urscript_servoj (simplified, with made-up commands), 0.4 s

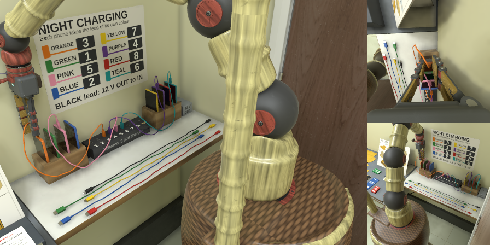R joints -22 31 20 77 2 50 110, 659 266 192, 2 4 -100, 100 1 2, 21. Torso joints 260. Base. Camera -239 533 695, 60 -62 -51, -72 -70 0
servoj([-0.3868, 0.5342, 0.3510, 1.3426, 0.0378, 0.8732, 1.9273])
rq_move(215)
set_torso([0.260])
set_base([0.000, 0.000, 0.0000])

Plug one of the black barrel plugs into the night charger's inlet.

servoj([-0.3881, 0.4493, 0.3159, 1.3640, 0.0349, 0.9702, 1.9330])
set_base([0.000, 0.000, 0.0001])
